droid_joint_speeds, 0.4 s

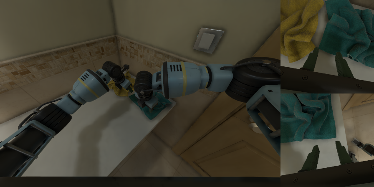R joints 120 14 -105 95 -96 82 -53, 499 -42 896, 15 -14 -98, -70 -71 0, 41. L joints 87 17 -54 73 56 -80 -2, 656 79 894, 30 -30 -91, -71 -71 0, 42. Torso joints 421. Base. Head 0 46. Camera 187 0 1331, 70 0 -72, 0 -100 0

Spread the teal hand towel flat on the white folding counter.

[-0.18, 0.01, -0.11, -0.13, -0.17, -0.15, -0.05, 0.62, -0.08, -0.15, -0.05, -0.32, -0.09, 0.24, -0.13, 0.62, 0.000, 0.000, 0.000, 0.000, 0.00, 0.00]
